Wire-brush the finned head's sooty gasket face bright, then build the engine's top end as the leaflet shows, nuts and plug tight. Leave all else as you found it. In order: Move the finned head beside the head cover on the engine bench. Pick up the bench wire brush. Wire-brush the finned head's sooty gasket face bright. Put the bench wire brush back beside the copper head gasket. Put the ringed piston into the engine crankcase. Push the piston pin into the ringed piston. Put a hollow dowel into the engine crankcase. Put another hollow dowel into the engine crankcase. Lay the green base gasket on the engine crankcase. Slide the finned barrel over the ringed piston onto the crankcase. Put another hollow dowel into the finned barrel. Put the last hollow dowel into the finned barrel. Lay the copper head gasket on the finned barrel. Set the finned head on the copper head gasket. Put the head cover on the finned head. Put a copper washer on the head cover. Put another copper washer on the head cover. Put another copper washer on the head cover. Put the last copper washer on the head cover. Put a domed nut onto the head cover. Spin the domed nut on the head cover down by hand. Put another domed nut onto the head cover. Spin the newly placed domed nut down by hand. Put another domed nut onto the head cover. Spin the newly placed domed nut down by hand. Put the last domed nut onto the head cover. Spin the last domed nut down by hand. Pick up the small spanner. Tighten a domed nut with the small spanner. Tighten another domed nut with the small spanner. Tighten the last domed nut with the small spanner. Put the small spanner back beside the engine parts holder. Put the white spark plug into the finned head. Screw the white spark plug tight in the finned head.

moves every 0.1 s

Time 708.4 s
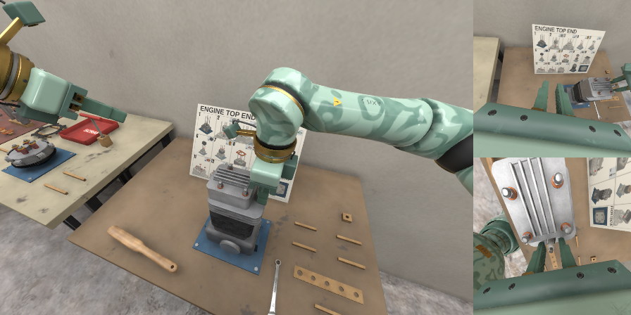C541 R515580310500600500534500594026e586535301 L442540330540570558582500443016e368534259 E500541

R499500505
R487500506
R489499500
R500499494
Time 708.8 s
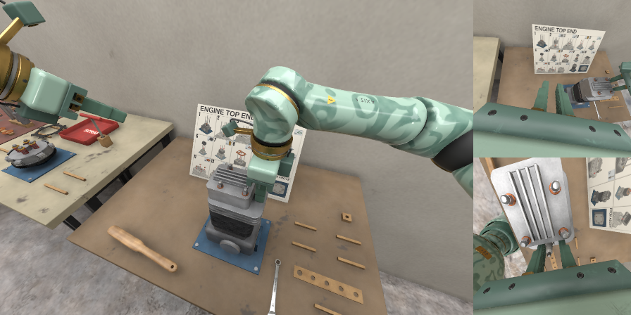C541 R513580312500600500534500594026e584535302 L442540330540570558582500443016e368534259 E500541

R511500494
R513500500
R499499505
R486499506
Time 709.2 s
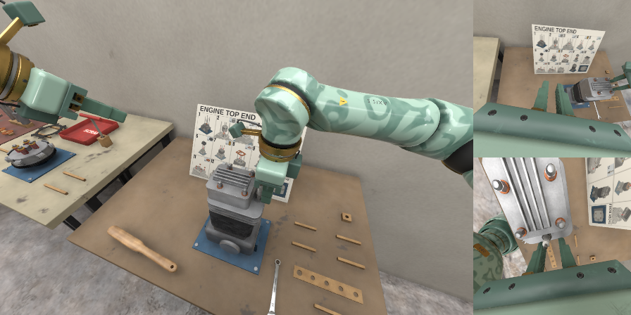C541 R516580311499600500534500594026e586535301 L442540330540570558582500443016e367534259 E500541

R490500499
R501500493
R511500494
R512499500
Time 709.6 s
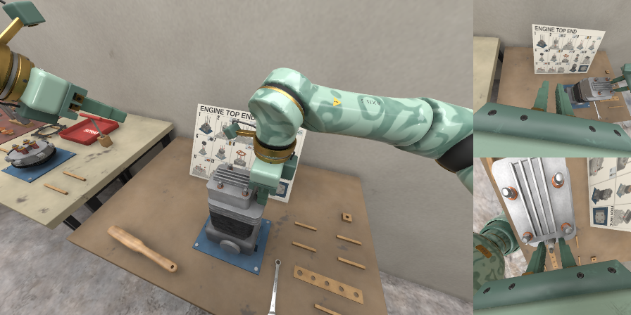C541 R515580310500600500534500594026e586535302 L442540330540570558582500443016e368534259 E500541

R499500505
R487500506
R490500500
R500500494
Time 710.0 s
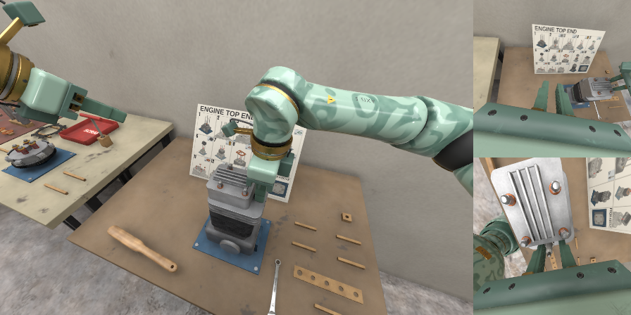C541 R513580312500600500534500594026e585535302 L442540330540570558582500443016e368534259 E500541

R511499494
R512499500
R500499505
R487500506
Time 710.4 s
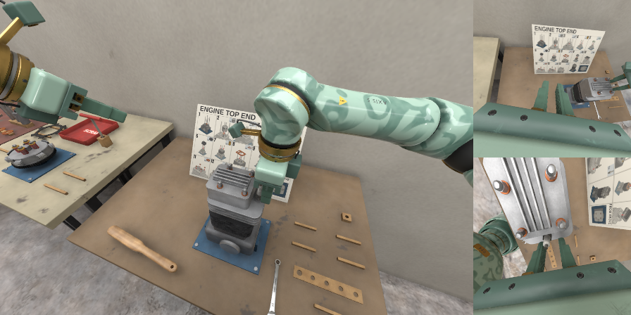C541 R516580311499600500534500594026e587534301 L442540330540570558582500443016e367534259 E500541

R490500499
R500500494
R511500495e508504497
R512499500
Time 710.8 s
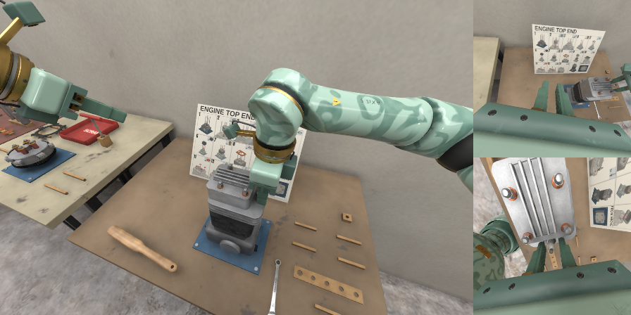C541 R514580310500600500534500594026e586535301 L442540330540570558582500443016e368534259 E500541

R499500505
R487499506
R490499499
R501500494
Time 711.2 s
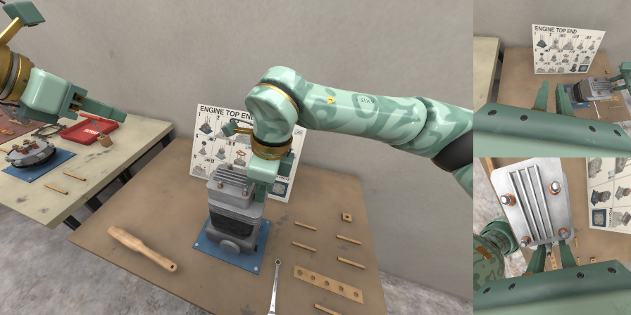C541 R513580312500600500534500594026e584535302 L442540330540570558582500443016e368534259 E500541

R511500494
R512499500
R499499505
R487500506
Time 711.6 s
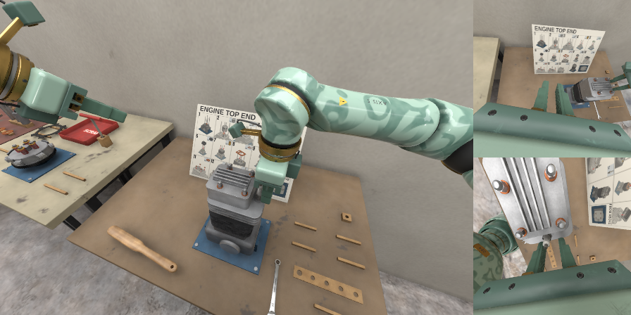C541 R516580311499600500534500594026e587535301 L442540330540570558582500443016e367534259 E500541

R489500500
R500500494
R511500494
R514499499
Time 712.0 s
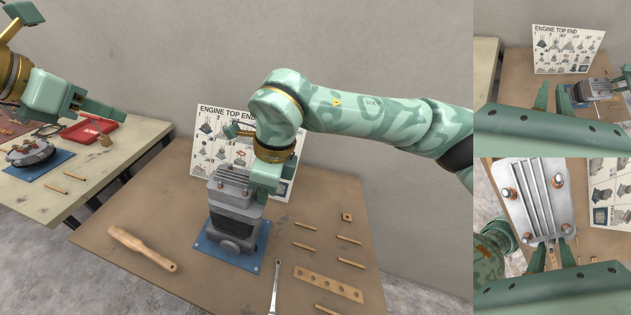C541 R514580310500600500534500594026e586535301 L442540330540570558582500443016e368534259 E500541

R509499501
hold
R500500500
hold
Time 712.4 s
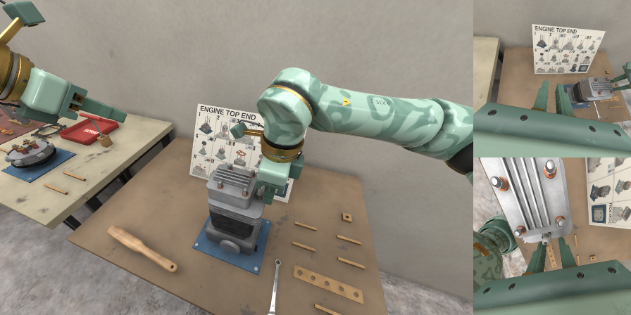C541 R517580311500600500534500594026e588535301 L442540330540570558582500443016e368534259 E500541

R499500500
R491500503
R484499505
R489499500
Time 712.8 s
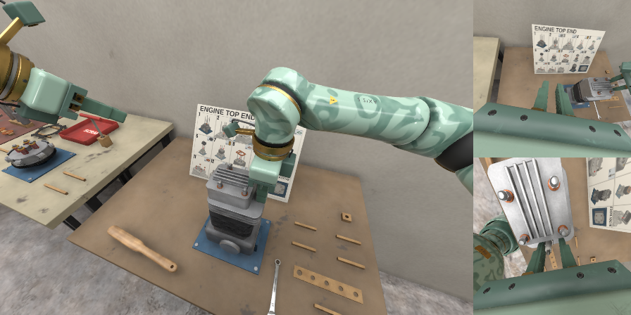C541 R513580312500600500533500594026e585535302 L442540330540570559582500443016e368534259 E500541

R500499494
R511500494
R512500500500500500500
R499500505
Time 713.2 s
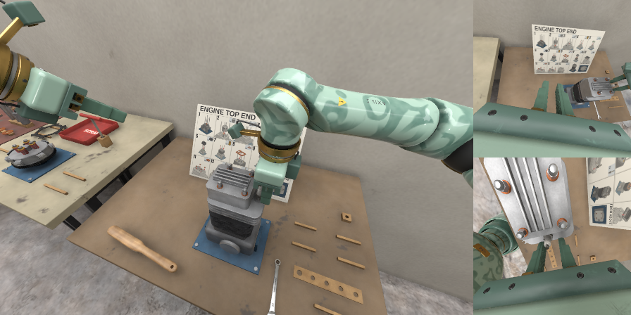C541 R516580311500600500534500594026e587535301 L442540330540570558582500443016e368534259 E500541

R487500506
R490499499
R501499494
R511500495e511505496
